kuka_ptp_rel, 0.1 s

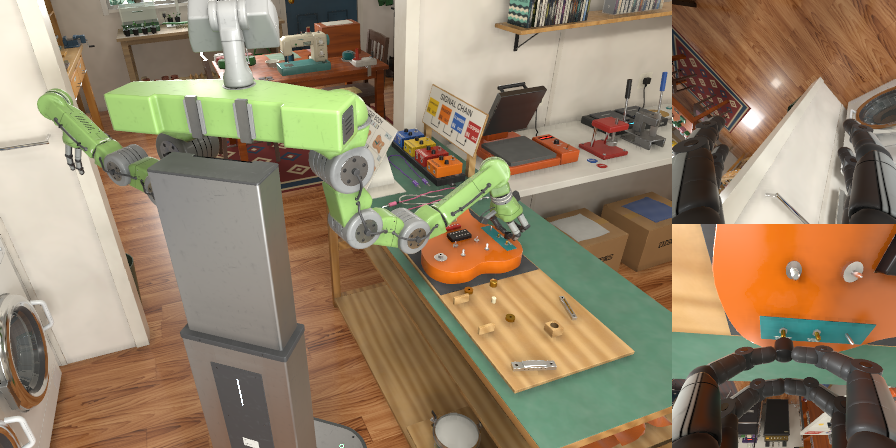R joints 41 10 40 62 145 106 60, 522 -581 101, 30 -29 -91, 70 71 0, 13, tips 19 -14 131, 18 15 131, -18 5 130, -18 -5 129. L joints 77 38 48 37 162 124 62, 332 791 305, 49 23 -84, -87 19 -45, 126, tips 18 74 147, 18 -74 147, -18 -74 147, -18 74 147. Torso joints 785. Base. Camera -885 -552 966, 79 31 -52, 33 -94 -5

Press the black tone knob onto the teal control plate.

R: PTP_REL {A1 0.01, A2 -0.03, A3 -0.22, A4 0.00, A5 0.17, A6 -0.35, A7 0.17}
R: GRIP(0.2)
